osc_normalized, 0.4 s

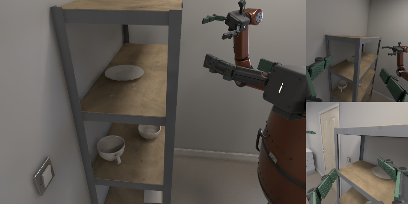R 403 -373 1464, 76 64 -8, 63 -71 32, 122. L 430 234 1537, 50 -86 -7, -85 -48 -20, 138. Camera 546 718 1718, 10 -85 -51, -99 -12 0

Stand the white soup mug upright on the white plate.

[0.118, 0.078, -0.564, 0.033, 0.135, -0.095, -0.40, 0.000, 0.000, 0.000, 0.000, 0.000, 0.000, -1.00]
